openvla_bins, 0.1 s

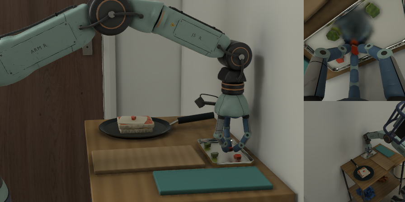R 213 123 1326, 0 97 23, 79 -14 59, 15, tips 0 -16 146, 13 8 146, -13 7 146. Base. Camera 457, 0 -97 -24

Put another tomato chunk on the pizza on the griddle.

128 121 126 128 128 128 22 128 128 128 128 128 128 128 128 128 128 128 128
